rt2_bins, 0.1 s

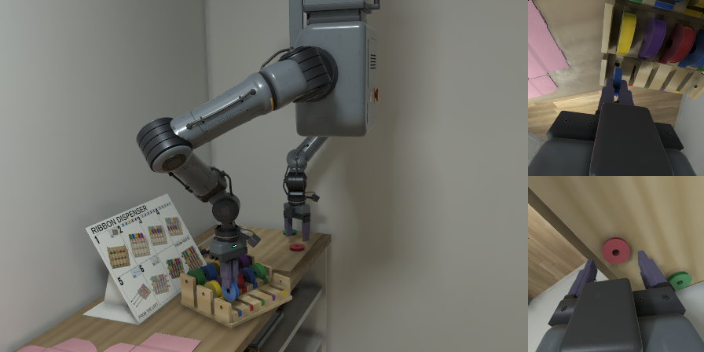R 226 -438 62, 0 0 -100, 87 -49 0, 76. L 269 156 115, -1 0 -100, -47 -88 0, 12. Base. Camera -230 1409 677, 29 -94 -20, -96 -29 -3

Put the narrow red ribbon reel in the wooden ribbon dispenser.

0 128 128 128 128 128 128 49 128 128 125 128 128 128 255 128 128 128
